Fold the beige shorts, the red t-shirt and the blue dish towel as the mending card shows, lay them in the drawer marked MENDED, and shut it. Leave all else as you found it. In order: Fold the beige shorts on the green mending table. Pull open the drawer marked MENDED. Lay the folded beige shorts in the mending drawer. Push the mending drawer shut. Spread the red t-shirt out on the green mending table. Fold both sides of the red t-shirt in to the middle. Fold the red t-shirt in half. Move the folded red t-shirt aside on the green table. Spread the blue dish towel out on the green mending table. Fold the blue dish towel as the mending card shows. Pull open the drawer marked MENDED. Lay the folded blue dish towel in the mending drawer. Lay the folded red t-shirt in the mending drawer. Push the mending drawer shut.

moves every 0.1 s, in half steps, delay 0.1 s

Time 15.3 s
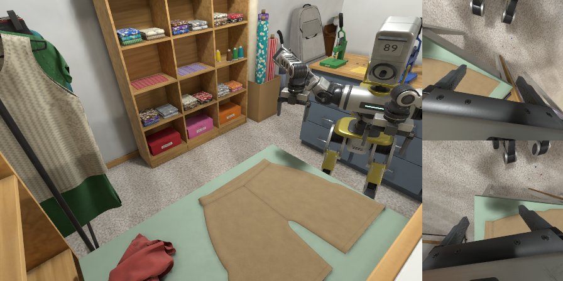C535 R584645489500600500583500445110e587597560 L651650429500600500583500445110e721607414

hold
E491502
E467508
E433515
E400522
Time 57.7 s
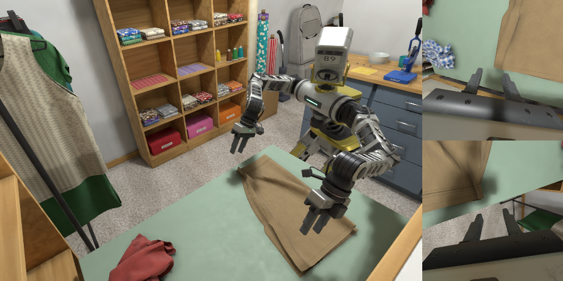C535 R517664457464591477432458440044e552619540 L560657352465591479586540532044e632637403

R512482567514482489500 L534488557505510485500
R513484576514482489500 L537490559507508484500
R513486585513482487500e482478567 L541492564507510484500
R516488590513482487500e483482573 L543492568505510485500
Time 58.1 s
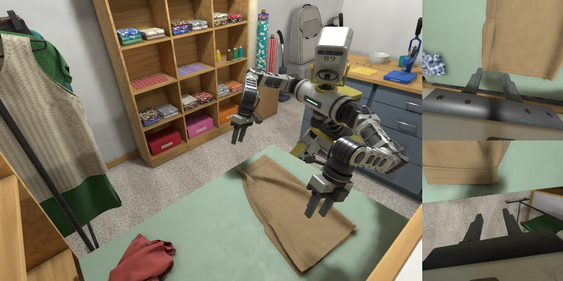C535 R519660471474595483438470427044e548616551 L567655364474595485592530527044e637638401

R517492595514482489500 L542494571505510485500e532498495
R516496593514484489500 L541498569505508485500e535488496
R510498559509490492500 L527500545506506490500
R503500521 L510500517
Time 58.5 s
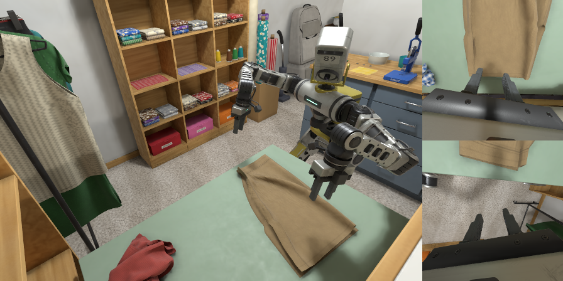C535 R523658491484598490446482417044e544613567 L576653379483598489596519521044e645637400

L500502500502500499500
hold
hold
B499500496
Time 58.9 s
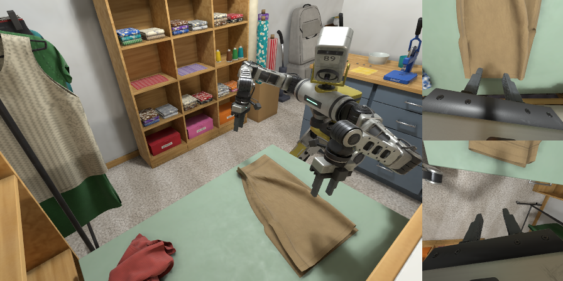C535 R523658494485598491447484416044e544613569 L577653381485598491596516520044e645637400

B499500488
B498500479
R499500503 L497500502 B498500470
B497500462
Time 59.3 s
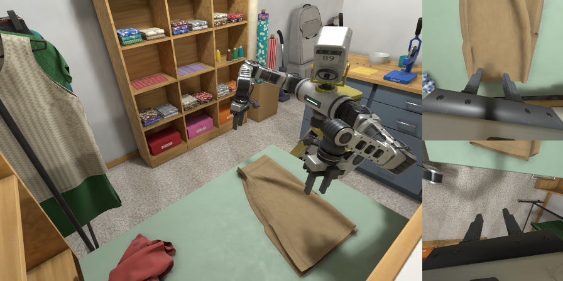C535 R522658501485599492443485419044e547613575 L570653385485598492597517515044e639637400

B496500454
B496500448
B495500441
L498500501 B495501435
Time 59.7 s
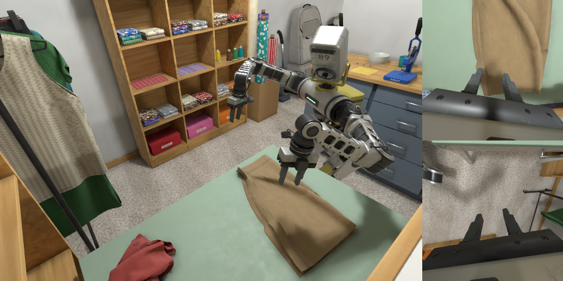C535 R521658517484598494433484428044e554613586 L553653397484598494599516502044e626637402

R500500503 B494501429
L499500501500502500500 B494500425
B494500422
B494501419
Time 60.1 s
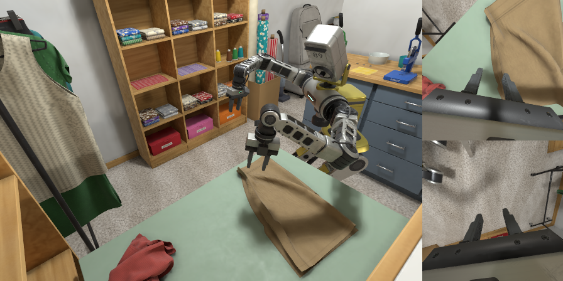C535 R523658545483598497419484444044e569613604 L529653420483598498597516480044e602637409

B493501417
B493500416
B493500416
B494501417
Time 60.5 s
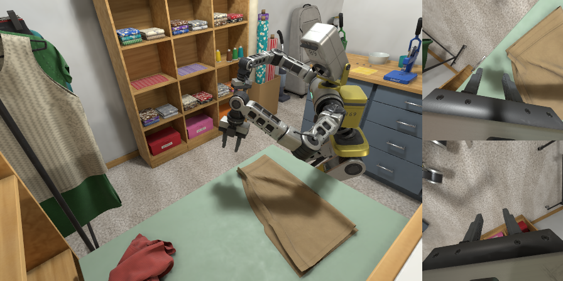C535 R533658575483598502408484465044e592613621 L508653453483599502589516457044e576637424

B494501420
B494500423
B494500426
B494500430
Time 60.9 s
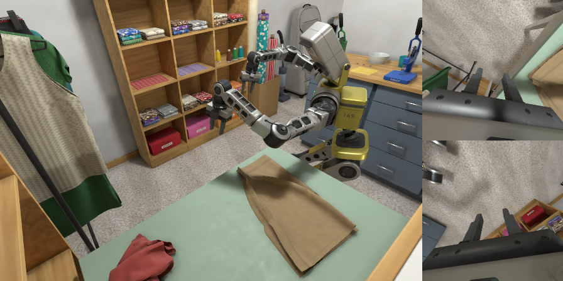C535 R549658601484599506402484488044e618613631 L496653488484599506576516438044e556637444

B495501435
L500500498 B495500442
B496500449
R500500498 B496500456
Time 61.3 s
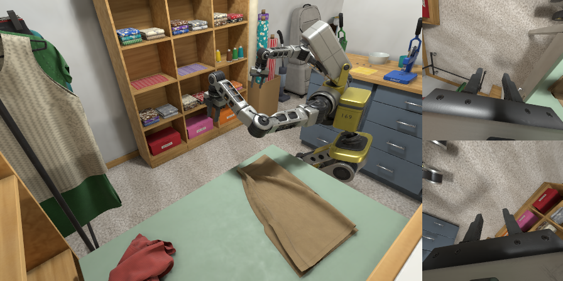C535 R566658618485599508401484506044e640613635 L493654517485599509563516424044e543637464

R498500498 B497500464
L500500498 B498500472
B499500480
L500500498500498500500 B499500489
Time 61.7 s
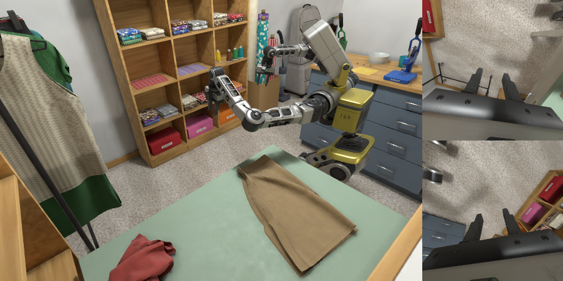C535 R577658626486598510403484517044e655613635 L493653533486598510555516418044e537637477

R498500498 L499500496 B501500497
B506500500
B513500500
B520500500
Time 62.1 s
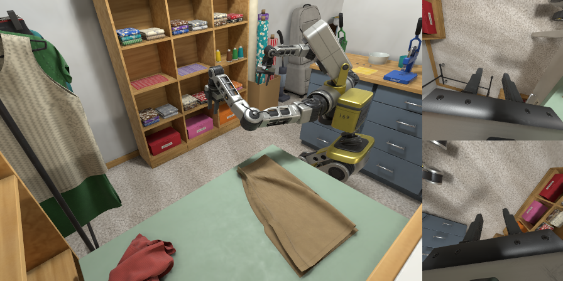C535 R576658627486598510403484517044e655613636 L492653535486598510555516418044e536637478

B527500500
B534500500
B540500500
B546500500
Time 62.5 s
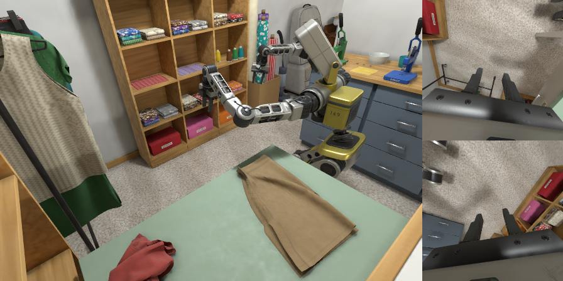C535 R568658636486598510403484517044e647613643 L484653544486598510555516418044e528637486

B552500500
B557500500
B561500500
B565500500
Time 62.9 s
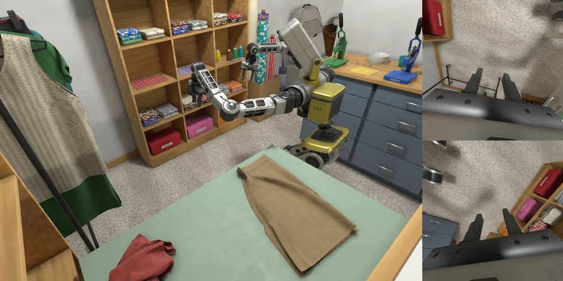C535 R550658655486598510403484518044e628613664 L466653563486598510555516418044e509637507

B568500500
B570500500
B572500499
B573500499
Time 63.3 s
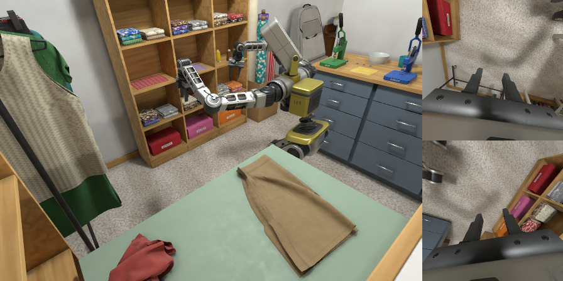C535 R529658677486598510403484518044e607613686 L445653585486598510555516418044e488637529

B574500500
B573500500
B572500500
B570500500
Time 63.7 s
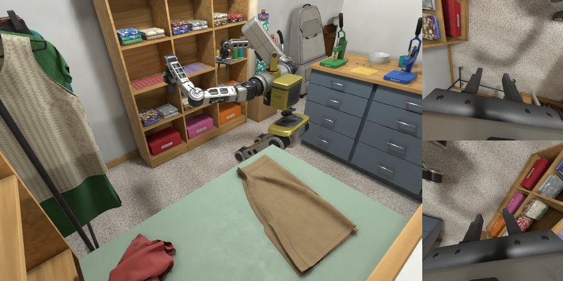C535 R508658700486599510403485518044e586613709 L424653608486598510555516418044e467637552

B568500500
B565500500
B561500500
B556500500
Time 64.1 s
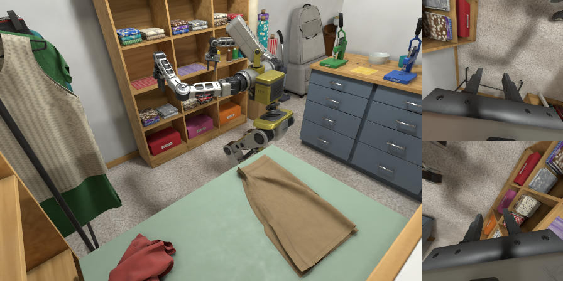C535 R488658720486599510403485518044e566613729 L404653628486599510555516418044e447637572

B551500500
B545500500
B539500500
B533500500
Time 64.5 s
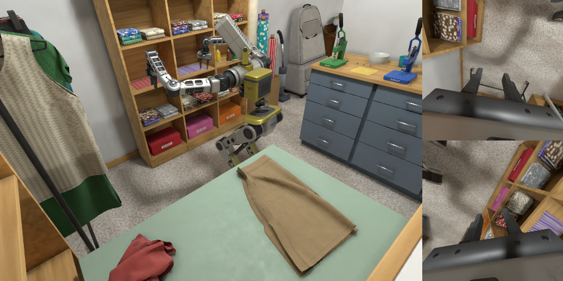C535 R476659734486599510403485518044e556613741 L392653641486599510555516418044e437637584

B527500500
B520500500
B512500500
B505500500
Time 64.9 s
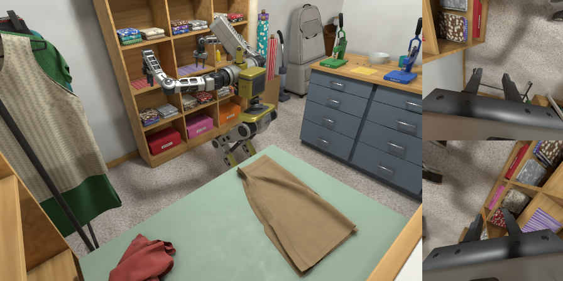C535 R469659741486599510403485518044e547613749 L385653649486599510555516418044e428637593

B502500502
B503500506
B505500510
B508500515
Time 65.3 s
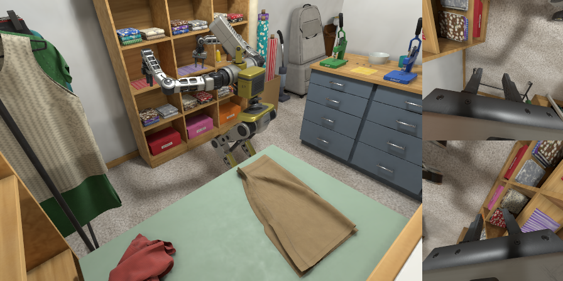C535 R466658741486599510403484516044e544613751 L384653648486598510556516419044e428637592

B510500520
B512500525
B514501529
L500500498 B517501533
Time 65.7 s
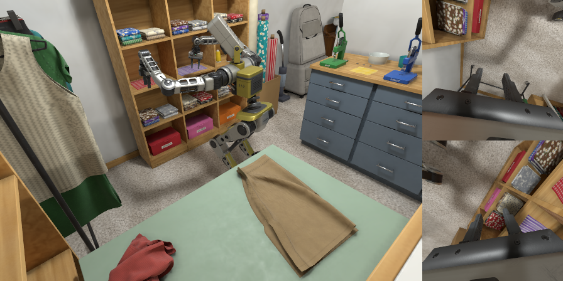C535 R456658739485598509402484509044e533613754 L380653639485598509562516423044e428637587

B519501537
B521500542
R500500498 B522501546
B524501550
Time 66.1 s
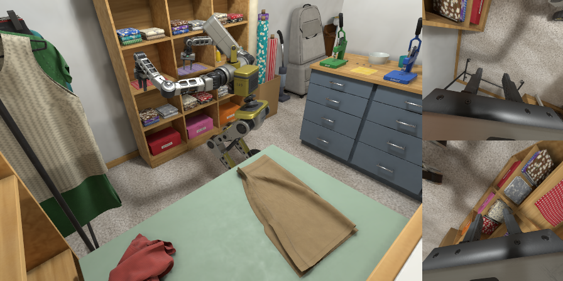C535 R441658734484599507401485499044e519613757 L376653627484598507570516430044e429637581

B526501553
B528501557
L500500500 B530502561
R498500500 B531502564
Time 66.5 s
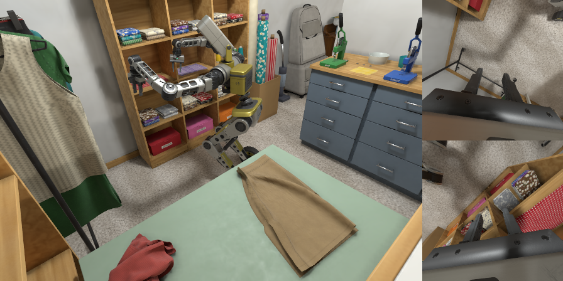C535 R420658723483599505403485483044e493613758 L373653607483598505580516442044e432637571

B533502567
L501500498 B534502570
B535503573
B537503575
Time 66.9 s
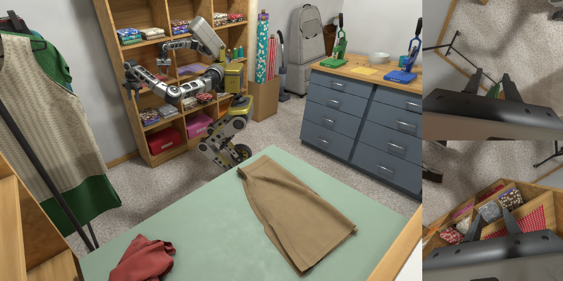C535 R395658704483599501408485464044e461613754 L373653581483598501590516460044e438637558

R501500498 B538503578
B539503580
B540503582
B541503583
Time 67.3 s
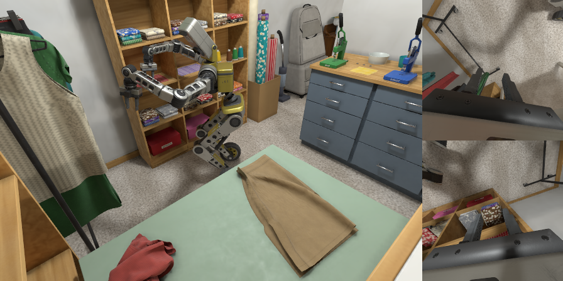C535 R373658677483599497419485443044e425613741 L380653552483598497597516482044e448637546

B541503585
B542503586
B542503587
B543504588
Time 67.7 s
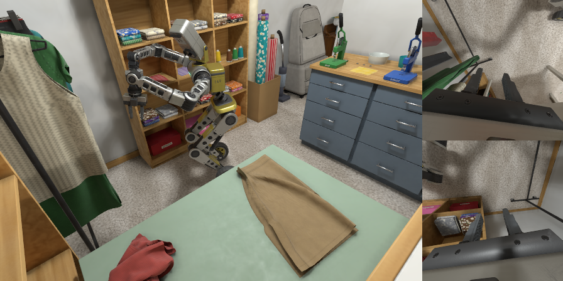C535 R354658639485599493439485423044e383613712 L396653521484598492598516510044e466637533

B543504589
B543504589
B543503589
B543503588
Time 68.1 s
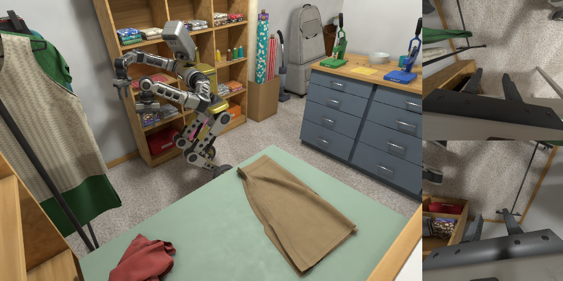C535 R348658605487599489458485410044e362613686 L416653500487598489593516532044e479637528

B543503588
B543504587
B542504586
B541503585
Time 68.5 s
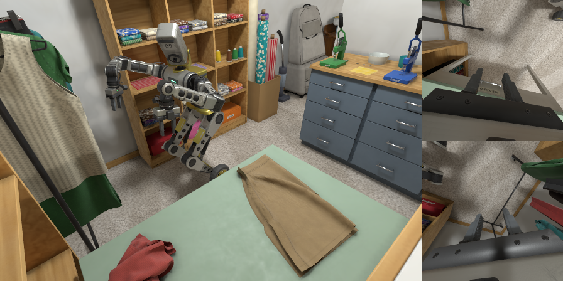C535 R351658566490599486483485403044e343613648 L444653482490598486582516555044e497637526

B540503584
B540503582
B539503580
B538503578
